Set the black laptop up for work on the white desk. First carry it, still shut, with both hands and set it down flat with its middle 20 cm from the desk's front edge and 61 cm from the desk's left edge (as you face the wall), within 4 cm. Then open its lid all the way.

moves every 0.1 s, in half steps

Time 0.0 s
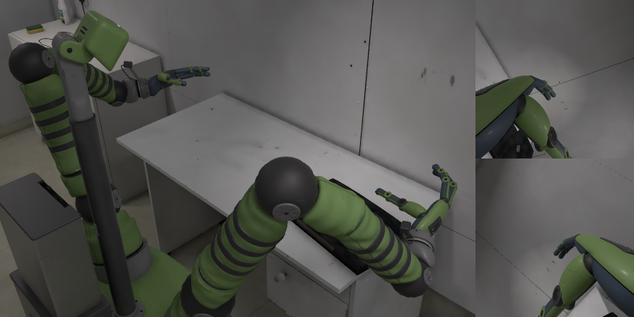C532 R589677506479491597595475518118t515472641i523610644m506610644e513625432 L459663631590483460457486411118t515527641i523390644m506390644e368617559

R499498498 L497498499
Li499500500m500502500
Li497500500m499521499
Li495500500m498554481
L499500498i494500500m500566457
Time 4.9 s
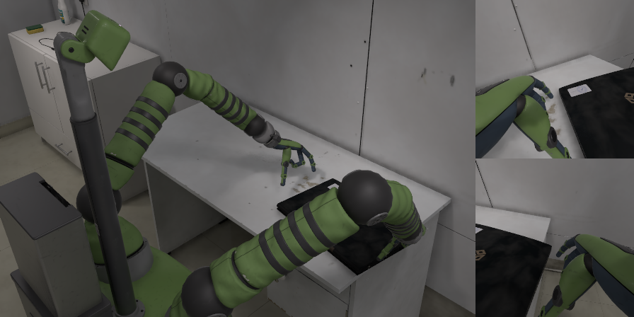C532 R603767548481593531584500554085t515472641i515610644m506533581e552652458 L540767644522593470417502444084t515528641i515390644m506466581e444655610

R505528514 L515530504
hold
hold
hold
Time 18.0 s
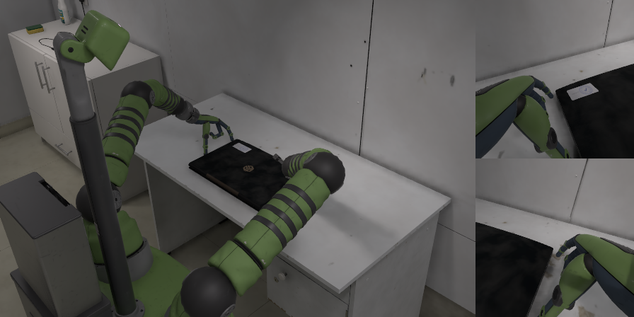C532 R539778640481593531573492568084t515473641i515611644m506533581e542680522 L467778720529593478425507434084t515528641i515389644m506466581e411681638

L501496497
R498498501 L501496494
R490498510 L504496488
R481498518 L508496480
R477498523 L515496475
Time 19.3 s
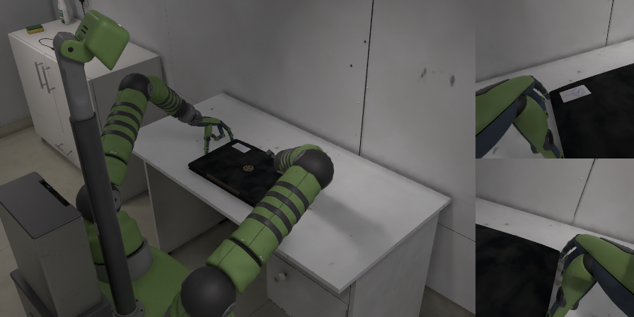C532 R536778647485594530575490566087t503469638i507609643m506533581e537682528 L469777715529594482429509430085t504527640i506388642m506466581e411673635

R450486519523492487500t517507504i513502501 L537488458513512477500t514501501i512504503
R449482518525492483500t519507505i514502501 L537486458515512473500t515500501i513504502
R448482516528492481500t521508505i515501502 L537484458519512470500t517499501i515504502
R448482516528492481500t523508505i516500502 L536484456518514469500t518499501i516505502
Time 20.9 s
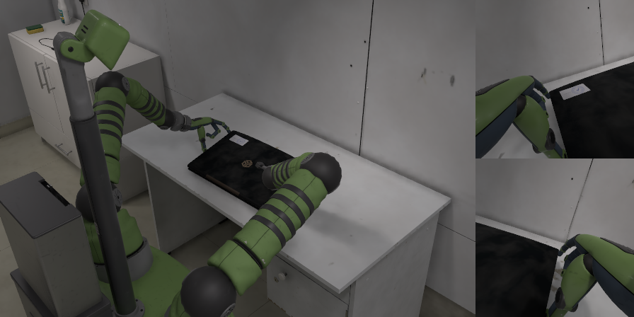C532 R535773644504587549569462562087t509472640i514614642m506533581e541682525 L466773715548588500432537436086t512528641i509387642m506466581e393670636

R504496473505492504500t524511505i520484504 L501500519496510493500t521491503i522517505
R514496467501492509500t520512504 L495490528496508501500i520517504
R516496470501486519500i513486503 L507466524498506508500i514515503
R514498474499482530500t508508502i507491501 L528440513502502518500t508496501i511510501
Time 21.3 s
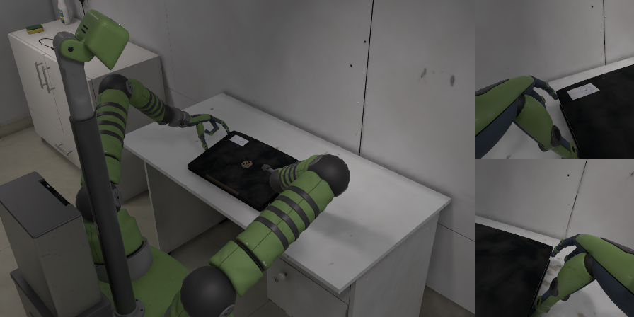C532 R538773640497587549569466564072t528481644i530602646m506533581e545681520 L465771720547588496431534436070t530520643i526402647m506466581e395673637

R510502479499480537500t506502500i502496500 L558418492505498525500t499499500i507503500
R510502483498480540500t494496499i498500500 L587410472507498529500t489506498i504495499
R509504489499480542500t488491497i497504500 L610422455507496529500t491506498i493489498
R510504493499480542500t486491497i492508499 L617440445507494529500t492505499i488488498
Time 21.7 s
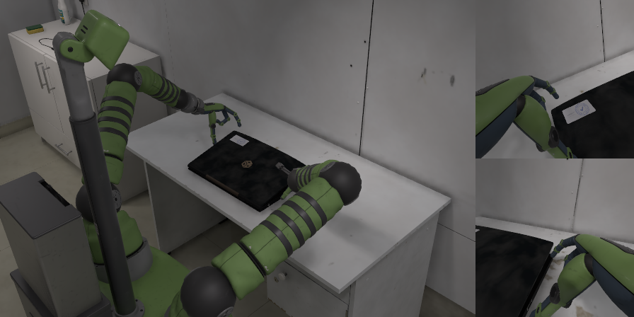C532 R538774637473584546567482572076t522477642i528602646m506533581e550682513 L477759716533595500427525436080t520526641i527396645m506466581e405662631

R503504498498480543500i490509498 L617454438506494527500i489491498
R499502503498482540500t496497499i491506498 L617466430507494524500t497501500i492496499
R491502511498486533500i492503499 L616476426506494523500i495499499
R485500517500490524500 L617484423506494523500e629472427
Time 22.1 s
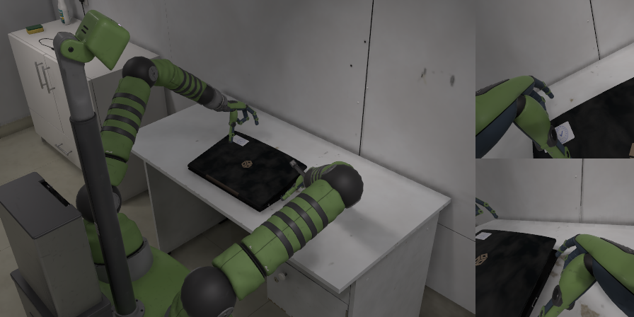C532 R536775638452577542562496578085t516472641i516610644m506533581e551683512 L495755706520598504426517434084t515528641i516390644m506466581e419654622

R480500521 L618496420504494524500
R482502517 L615502417506494523500
R485506513 L610510416
R492514506 L598518419504498509500
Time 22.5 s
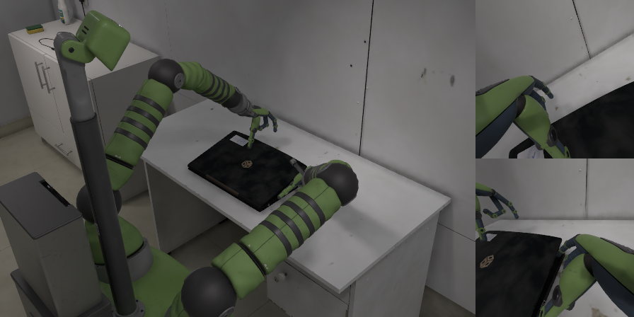C532 R534775641448575541561499579085t516472641i515610644m506533581e549684516 L512756693509599506427510433084t515528641i515390644m506466581e440652610

R497520502 L578524433
R500524500 L556524447
R499532498 L532518469
R498536497
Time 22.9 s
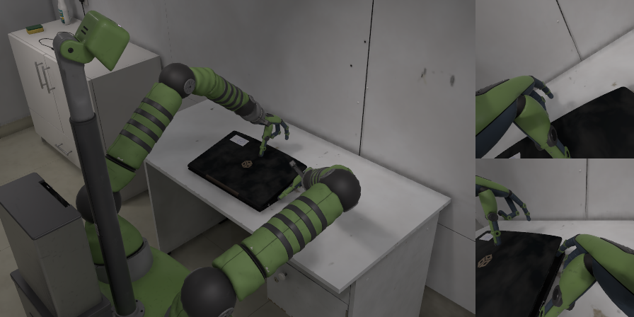C532 R534777642450575543562496579084t516472641i518610644m506533581e551688515 L521760685507600507427510433084t515528641i515390644m506466581e449653604

R496534498
R495532496
Ri495502500
L499498498
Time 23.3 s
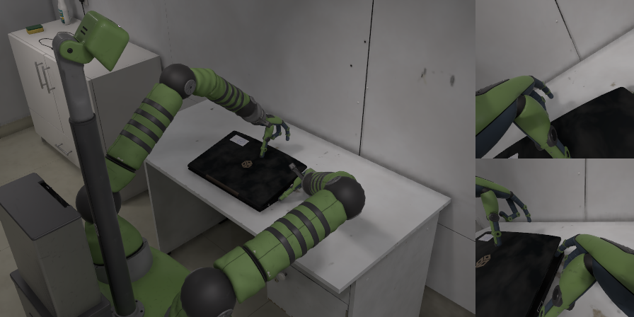C532 R535777642451574545562494578084t516472641i520608644m506533581e554692513 L522760685507600507427510433084t515528641i515390644m506466581e449653604

Ri494503499 L499498498
Ri493504499
hold
Ri492504499
Ri491505499 L498500501
Ri491505498 L499500503
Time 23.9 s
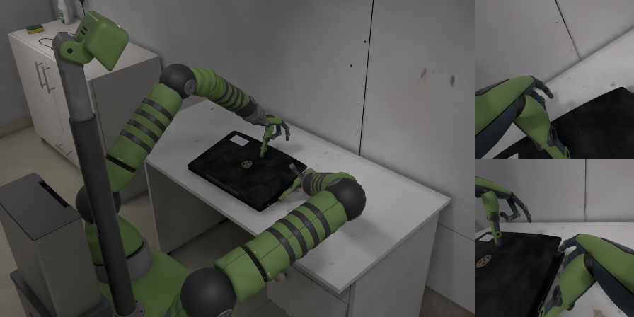C532 R534777642451574545562493578084t516472641i519609644m506533581e554693513 L522760685507600507427510433084t515528641i515390644m506466581e449653604

Ri490505498
Ri490505498
Ri489505498
R495530496i489505498
Ri489506498
Ri489506498
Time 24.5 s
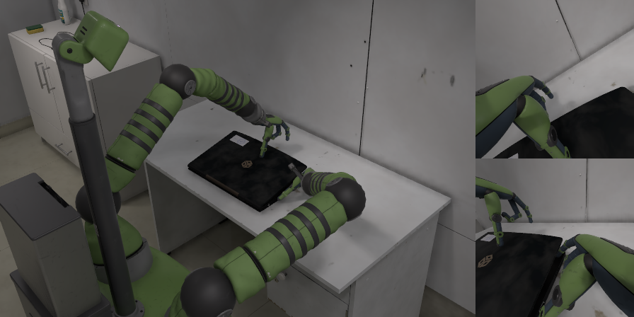C532 R534777642451574545561493579084t516472641i516609644m506533581e554693513 L522760685507600507427510433084t515528641i515390644m506466581e449654604

Ri489506498 Lt511493503i500494499m500501503
Lt547463503i503481493m499497527
Ri490507497 Lt570424485i507469486m497452564
Lt555394459i510460475m497383548
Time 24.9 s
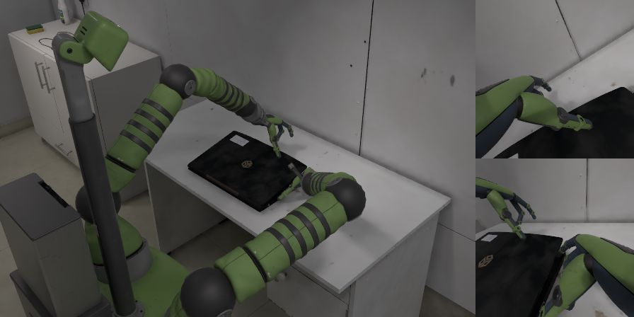C532 R534777642451574545561492579084t516472641i515609644m506533581e554693513 L522760685507600507427510433055t581471635i521363633m504440637e449654604

Lt502392445i507475483m499374507
Ri490507497 Li504488490m501421476
Ri490508497 Lt482473484i502492492m501477484
Lt490493497i501500499m501498497
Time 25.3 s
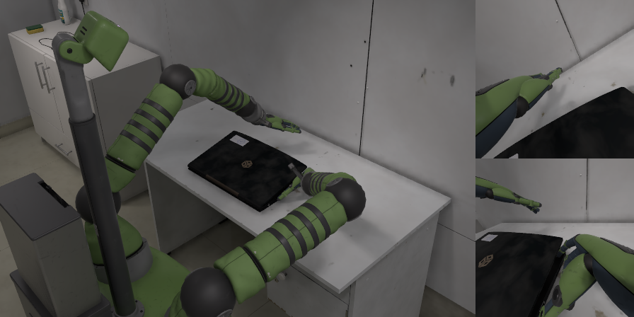C532 R534777642451574545561492579084t516472641i515609644m506533581e554693513 L522760685507600507427510433031t573384587i527340615m504334627e449654604

Lt497499500i498526514m500517510
Lt500502503i496558516m500548515
Ri490508497 Lt503504503i497559504m500562507
Lt503504503i498544492m501557492
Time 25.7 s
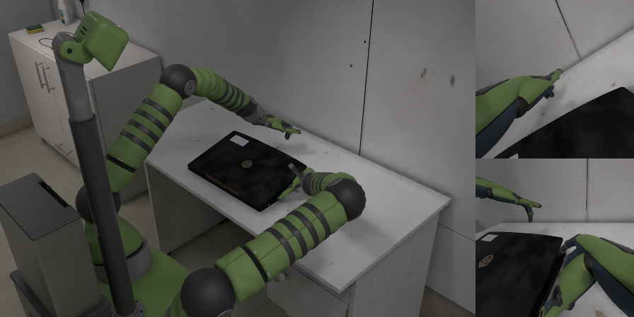C532 R534777642451574545561492579084t516472641i515610644m506533581e554693513 L522760685507600507427510433000t572386590i523405629m504394640e449654604

Lt502503502m501530491
Ri490509497 Li500510496m500511495
Li500504497m500504497
Li500502498
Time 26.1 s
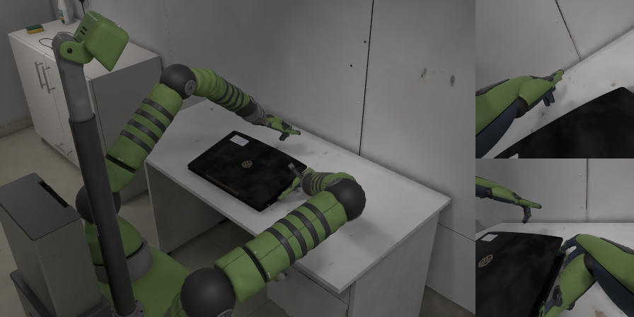C532 R534777642451574545561493579086t516472641i515612644m506533581e554693513 L522760685507600507427510433000t573388591i522420622m505415631e449654604

L500514500m500502498
Ri490505497 L502532503
Ri490505498 L502556503
Ri490504498 L502572503
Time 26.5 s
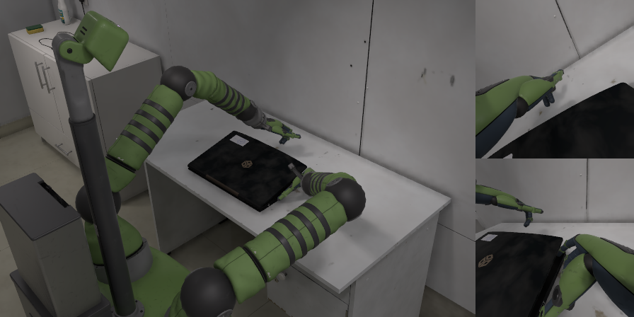C532 R534777642451574545561492579086t516472641i515612644m506533581e554693513 L522766686507600507427510433000t573388591i522420622m505416630e449656607

L495576496
L487570487
Ri491504497 L477554480
L470534474
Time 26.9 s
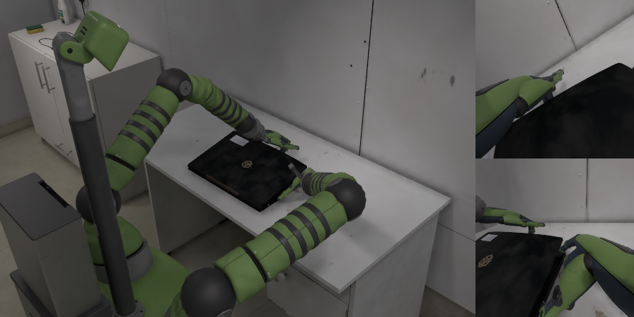C532 R534777642451574545561492579086t516472641i515612643m506533581e554693513 L520777684507600507427510433000t573388591i522420622m505416630e445661615

Ri491503498 L468516471
L471500471e441488528
Ri491502499 L475486478e457480512
L482472483e475472495
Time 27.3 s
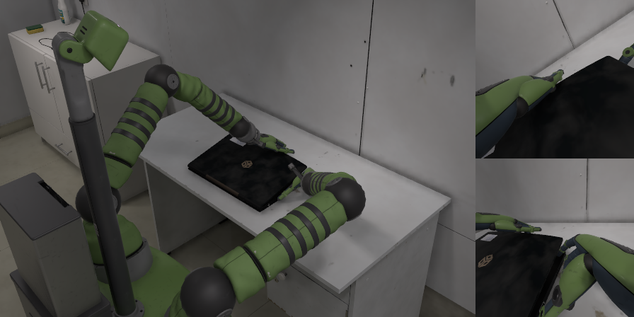C532 R534777642451574545561493579086t516472641i515612643m506533581e554693513 L516777680508599507427510433000t573388591i522420622m505416630e435660619

Ri491502499 L485452486e494458473
L487432485e505444451
Ri491502499 L482406481
L476384475i500504499
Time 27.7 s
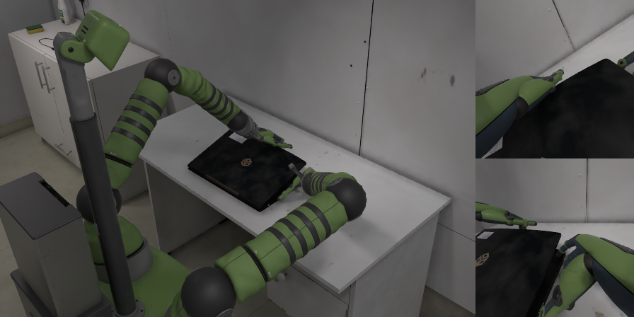C532 R534777643451574545561492579085t516472641i515611644m506533581e554693513 L513768678506600505427508433000t573388591i523416623m505416629e437652613

R497532492 L468376466i500505498
L461376461i500506498
Ri492502498 L453380455i499507498
R497532492 L446384449i499507497
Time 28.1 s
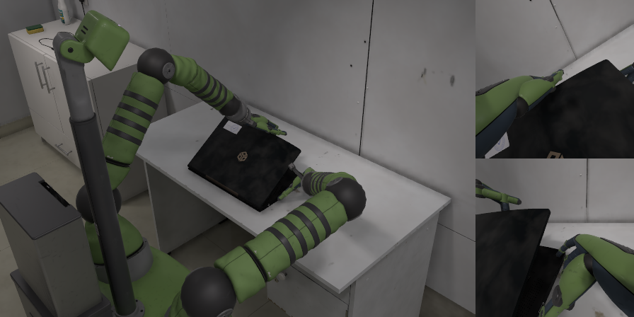C532 R534777643451574545561493579085t516472641i515611643m506533581e554693513 L507751672506600506427508433000t573388591i522416623m505416629e436639598

L439392442501500497500i500508497
L432398439i500509496
L426406434500500500500i500509495
R497530492i491501500 L421414430497500502500i499509495
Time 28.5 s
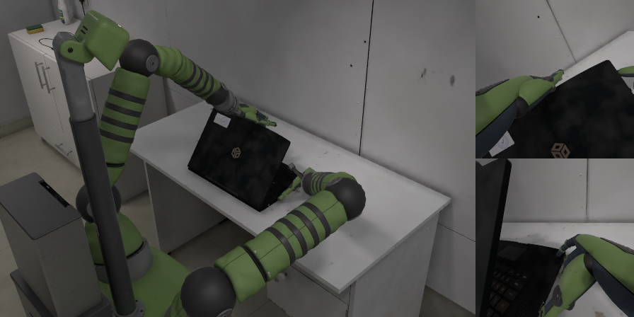C532 R534777642451574545561493579086t516472641i515612643m506533581e554693513 L497736663505600505426508433000t573388591i523417623m505416629e428627585

Ri491500500 L418422425494500506500i499510495
L414430423491500508500i499510495
L409438419488500511500
L406448419486498512500i500510494
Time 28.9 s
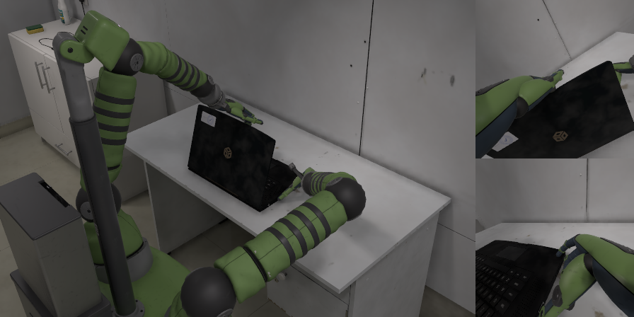C532 R534777642451574545561493579085t516472641i515611644m506533581e554693513 L484727650500600500426500433000t573388591i522418623m505416629e421620570

L405458417487498513500e459470407
L404470415487498513500e460476409
Ri492500499 L403480414487500513500i499510494e465482413
L403492414486500515500e471486418
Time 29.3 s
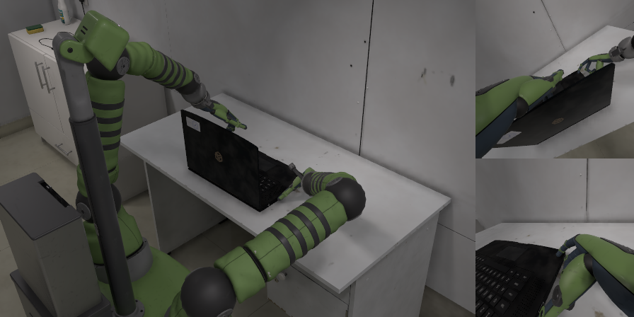C532 R534777642451574545561493579085t516472641i515611643m506533581e554693513 L469723637492599493427490433000t573388591i522420620m505416629e416616556

Ri492499499 L404502415483500518500e484492426
Ri491499500 L404514415479500522500i499509497e497498435
L408524417478500525500e509502446
Ri491498500 L410534421476500526500i500509499
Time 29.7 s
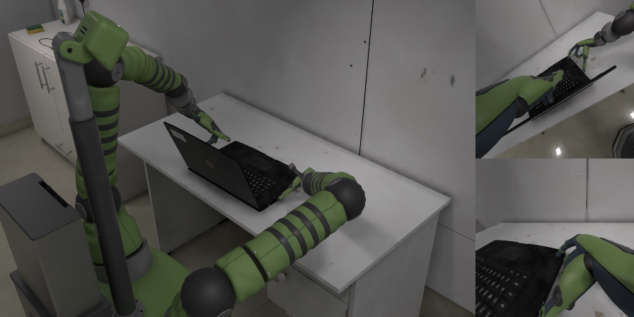C532 R534777642451574545561493579085t516472641i515611644m506533581e554693513 L455725624481597483429475435000t573388591i522423618m505415630e414615546

L419542427476500526500i500507500
L426546434477500523500
L439544445480500521500i500503501m500504500
L450540454483500518500i500500502
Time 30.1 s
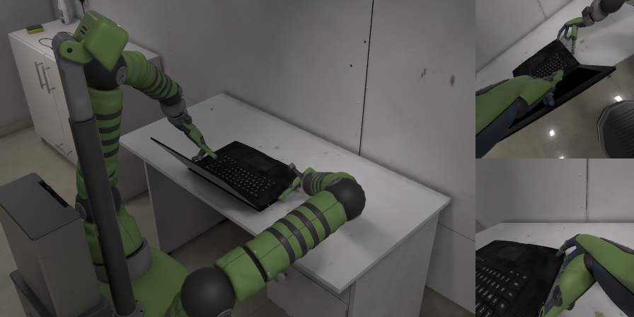C532 R534777642451574545561493579085t516472641i515611644m506533581e554693513 L444731615470592473432460438000t573388591i522428619m505411629e417615543

Ri491498500 L458536463486500515500i501496502m500508500
L467530472489498512500i501493502m500509500
L475522478m500509500
Lm500508501
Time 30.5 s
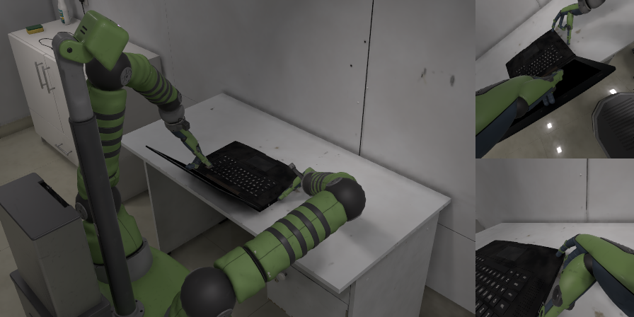C532 R534777643451574545561492579085t516472641i515611644m506533581e554693513 L440734611466589470434454440000t573388591i523421622m505414627e419616543

Ri491498500
hold
Ri491498499 L486510490m499508503
hold
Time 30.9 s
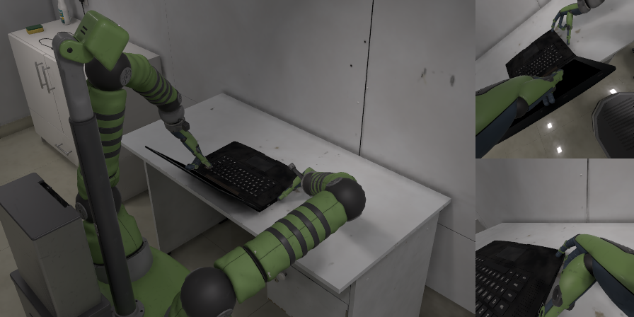C532 R534777643450574545561492579085t516472641i516610644m506533581e554693513 L440735611466589470434455440000t573388591i523421622m505415627e419616543

Lm499508504
Ri490499499
R499526491 L491504494m499507504
R500518490 L494498499m499507504
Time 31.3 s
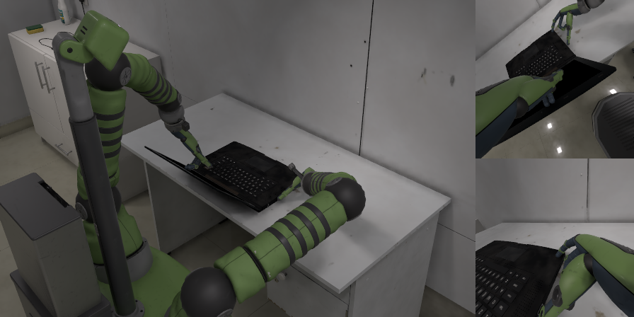C532 R534777642450574545560493579084t516472641i516609644m506533581e554693513 L440734611466589470434455440000t573388591i523421622m504417629e419616543

R503500486i490500499 L505480511500498500500
R507476481i490501499 L515458526506498494500m500506503
R513448472486504500500 L526434545513500484500m500503502
R516424463481506493500i494499500 L531418564522500475500m501496499
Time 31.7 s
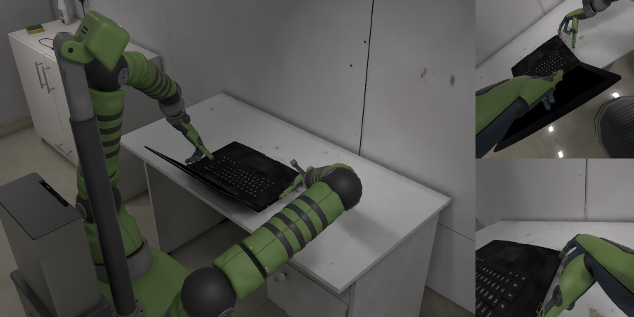C532 R535773640450576542561497579085t516472641i507610643m506533581e551686514 L443728616470592473432460438000t573388591i523421622m504423632e417616542

R514404457478506486500i503500501 L527412576528500469500m501494498
R517400447475508478500i507500501 L519412586531500467500m500495498
R525400437475510474500i508500500 L511416594531500467500
R529404429474510472500i505500500 L505422600531500467500m500499499
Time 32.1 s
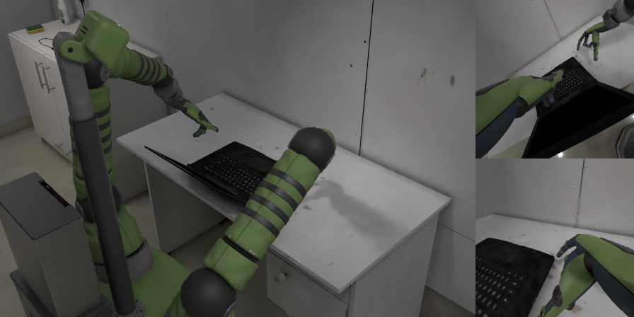C532 R538759631460585533564500577085t516472641i514610644m506533581e534659516 L448715631487598488427483434000t573388591i523421622m504417630e407614542

R530416434477508477500 L498434593527500472500
R526432442482506481500 L496450575520500477500
R518456459487504487500 L495468549514500485500
L498484526
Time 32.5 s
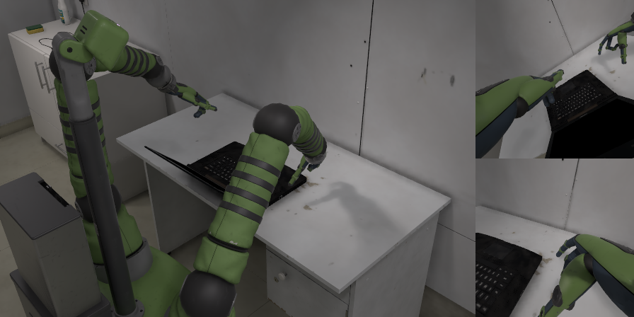C532 R543749622470592526567501575085t516472641i515610644m506533581e514643517 L448707643499600499426499433000t573388591i523421622m505417630e397613547

hold
R501498494
hold
hold
hold
